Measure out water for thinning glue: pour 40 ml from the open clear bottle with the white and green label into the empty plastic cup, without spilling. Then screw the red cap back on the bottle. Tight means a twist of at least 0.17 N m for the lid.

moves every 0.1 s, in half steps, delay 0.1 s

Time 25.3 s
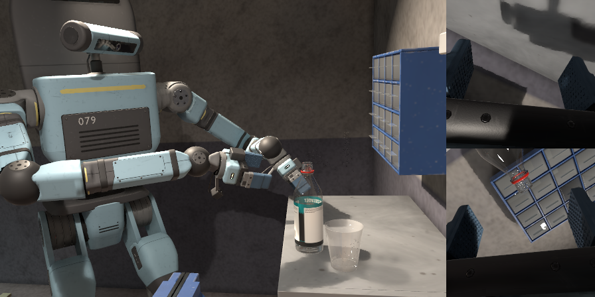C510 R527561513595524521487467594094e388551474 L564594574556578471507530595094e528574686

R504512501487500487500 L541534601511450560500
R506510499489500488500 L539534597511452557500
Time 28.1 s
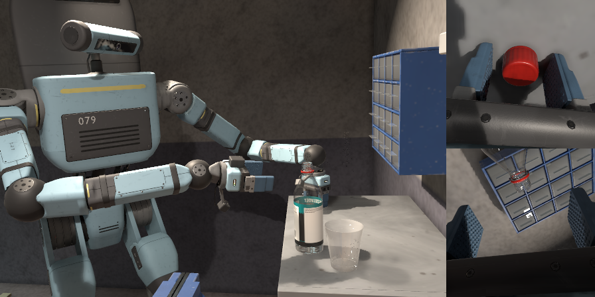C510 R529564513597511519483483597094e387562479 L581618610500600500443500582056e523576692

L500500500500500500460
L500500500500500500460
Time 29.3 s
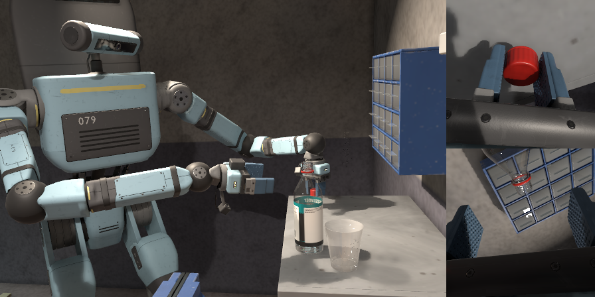C510 R529566513598511518484485597094e387564480 L579604605500600500442500581034e526573690

R510540499493500493500 L480416428499494502500e571420472
R510540499493502493500 L480416425499494502500e562434457
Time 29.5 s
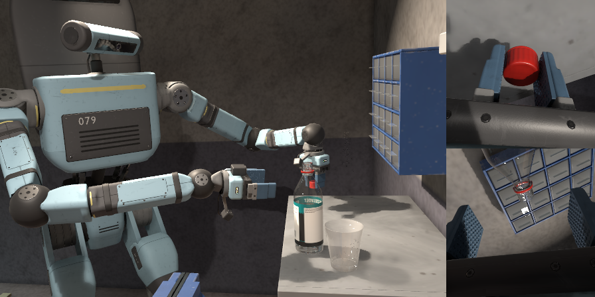C510 R530570513598508518483488598094e387567483 L577595598501600500440500580034e533566688

R510540499493502493500 L478416424499496502500e552454443
R510540499493502493500 L479416422499496502500e545468434
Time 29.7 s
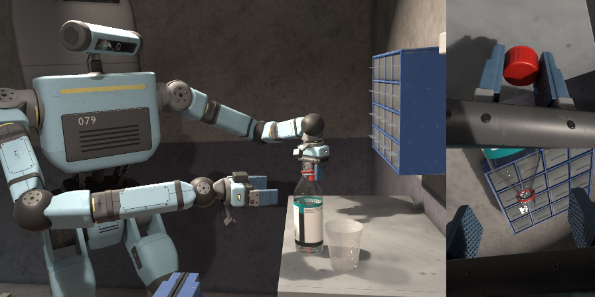C510 R531574513598506517483491598094e387571486 L575586590500600500439500579034e539559684

R510542499493502493500 L479418422500494500500e539482425
R513538502493500493500 L478422421500494500500e535482420
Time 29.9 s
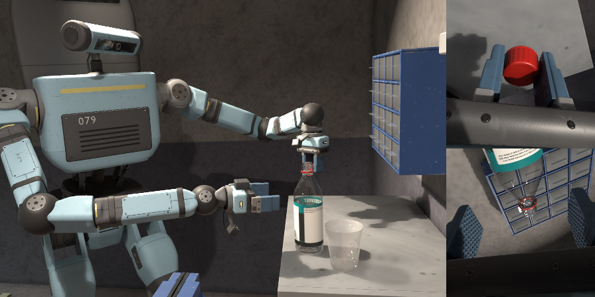C510 R532579513599504517484494598094e388575489 L573576581500600500437500578034e545555676

R521532501493500493500 L478428416499494502500e535472418
R528524504 L475440410499494502500e534462415
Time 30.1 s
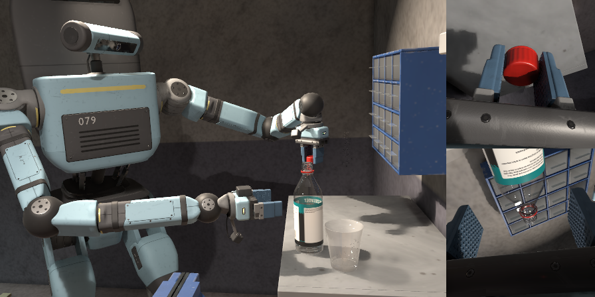C510 R534583513599501517483498599094e389577492 L570568572500600501436500576034e549553667

R541514507497502498500 L472454403498494499500e531456413
R551506507 L471462395498494499500e526454409
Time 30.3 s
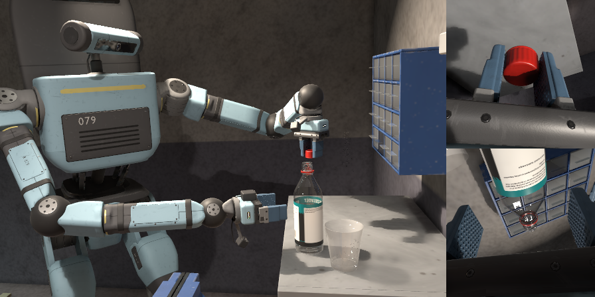C510 R538585514599500516484499599094e392578495 L568562562500600501434499575034e553549658

R555502507e557468523 L470470392499492502500e522446407
R557500508 L470474389499492502500e518436407
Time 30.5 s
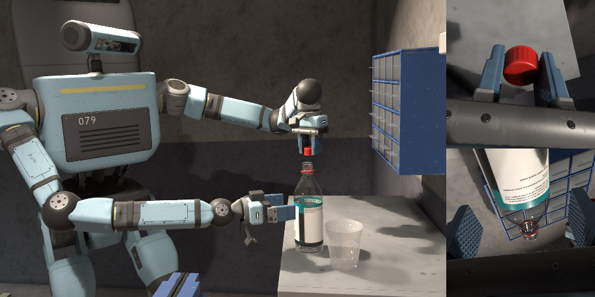C510 R544586515599500516484500599094e397577499 L564558550500600501432499573034e556544648

R555500507 L470474389498492499500e509444406
R548500507 L471474395498492499500e498464401
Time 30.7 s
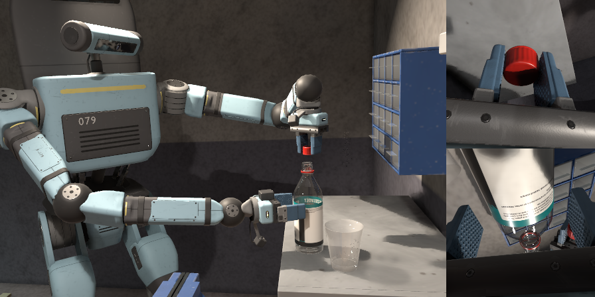C510 R550586516599500516484500599094e404572501 L561555538500600501430499571034e558537637

R539500506 L472478403498494499500e491476408
R528500504 L478484421497496501500e491474430
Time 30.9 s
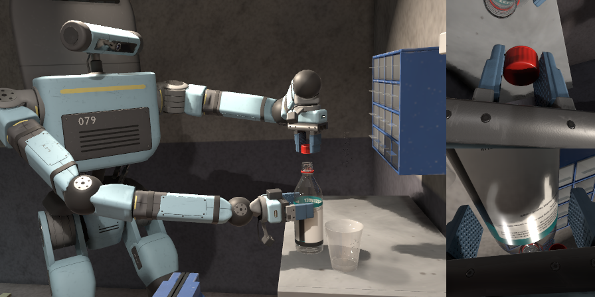C510 R555586517599500516484500599094e410568505 L558552527500600501427499569034e558533626

R519500503 L485490447497496501500e493480452
R511498502 L493494471
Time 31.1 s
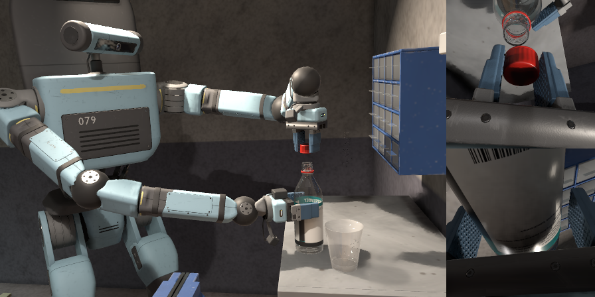C510 R558586517599500516484500599094e414565508 L556550519500600500426500568034e557530617

L498498489500500500500
hold
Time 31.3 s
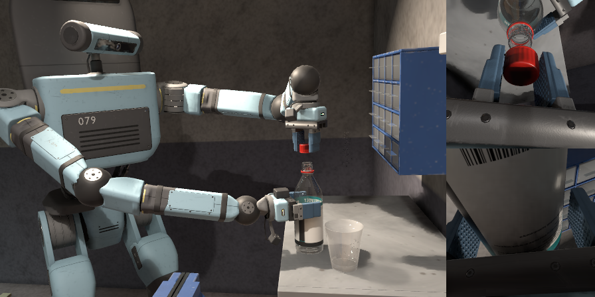C510 R559586517599500516484500599094e416564509 L555550517500600500426500567034e556528614

hold
R500502500500500500460 L500510500
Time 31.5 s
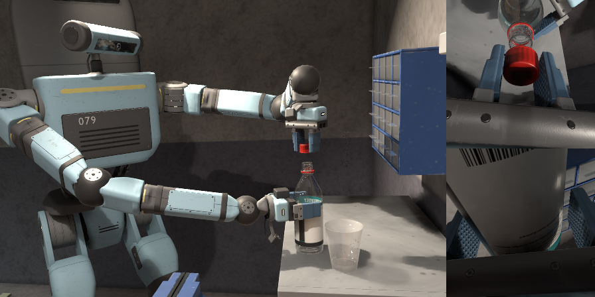C510 R559586517599500516484500599094e415564509 L555550517500600500426500567034e556528613

R500500500500500500460 L500518500
R500500500500500500460 L500522500
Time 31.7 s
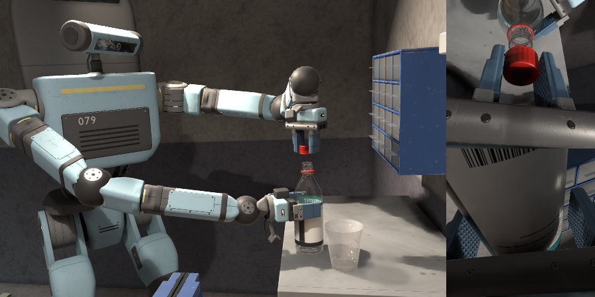C510 R559586517599500516484500599094e416564509 L555551517500600500426500567034e556529614

R501500498500500500460 L500520500
R500502500500500500490 L500512500
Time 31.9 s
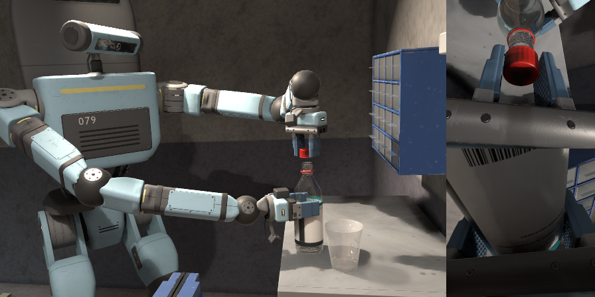C510 R559586517599500516484500599074e415564509 L555553517500600500426500567034e556530614

R500500500500500500490
R500500500500500500490 L500500500
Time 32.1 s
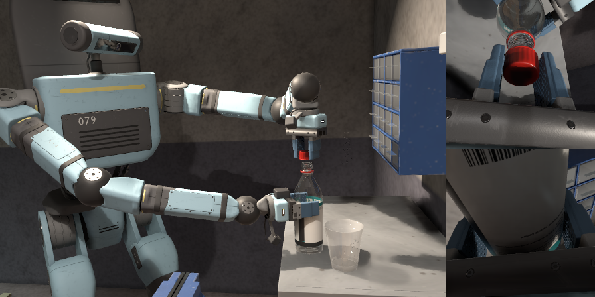C510 R559586517599500516484500599074e416564509 L555554517500600500426500567034e556531614

hold
hold
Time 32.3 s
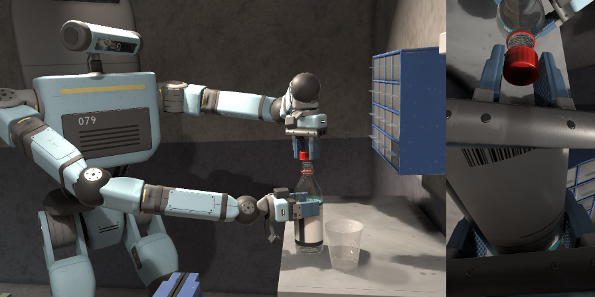C510 R559586517599500516484500599074e415564509 L555554517500600500426500567034e556531614

hold
hold
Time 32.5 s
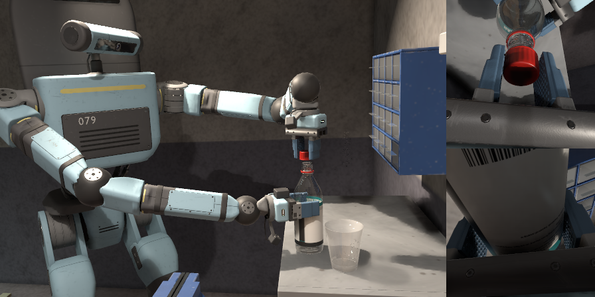C510 R559586517599500516484500599074e416564509 L555554517500600500426500567034e556531614

hold
L502502501
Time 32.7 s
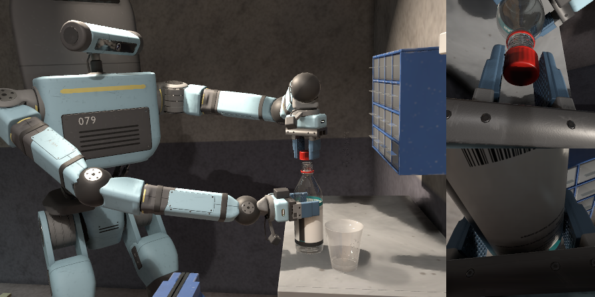C510 R559586517599500516484500599074e416564509 L555554517500600500426500567034e556531614

L502506501
L502510501
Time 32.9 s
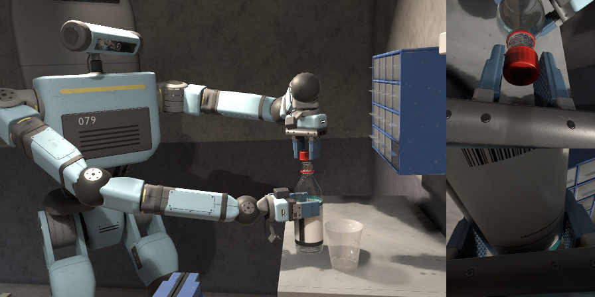C510 R559586517599500516484500599074e416564509 L556555517500600500426500567034e556531614

L502514504
L501518503
